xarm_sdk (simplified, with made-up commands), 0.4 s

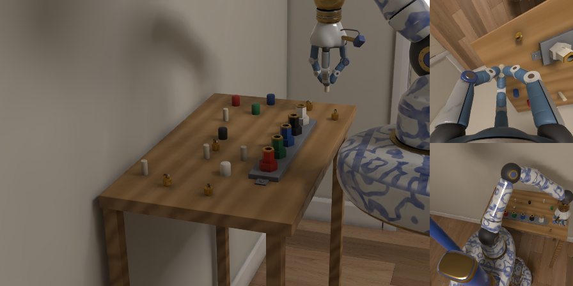R 343 -369 85, 1 -6 -100, 82 57 -3, 7, tips 0 -11 146, 10 6 146, -10 6 146. Base. Camera -12 1306 625, 34 -86 -38, -93 -35 -3
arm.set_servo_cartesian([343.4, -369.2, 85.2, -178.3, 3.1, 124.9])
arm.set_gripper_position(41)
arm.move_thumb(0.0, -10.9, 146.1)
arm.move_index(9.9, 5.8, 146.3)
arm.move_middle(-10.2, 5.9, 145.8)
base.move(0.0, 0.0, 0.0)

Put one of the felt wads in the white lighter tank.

arm.set_servo_cartesian([366.1, -280.3, 97.2, -178.2, 2.8, 125.0])
arm.set_gripper_position(0)
arm.move_thumb(0.0, 3.4, 137.7)
arm.move_index(-10.1, -6.2, 132.3)
arm.move_middle(8.8, -4.1, 132.9)
base.move(0.0, 0.1, 0.0)
